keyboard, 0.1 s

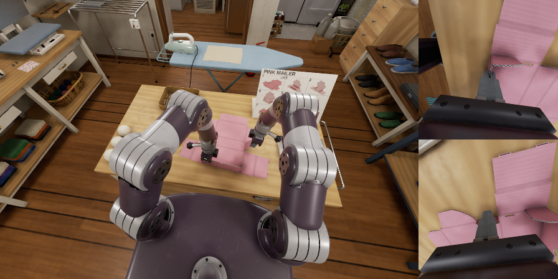R 244 784 469, -5 100 2, -30 0 -95, 0. L -4 787 377, 0 100 -1, 28 1 96, 2. Base. Camera 845, 0 84 54, 100 0 0

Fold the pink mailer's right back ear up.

R> a12 f1 w3 l1 L> x2
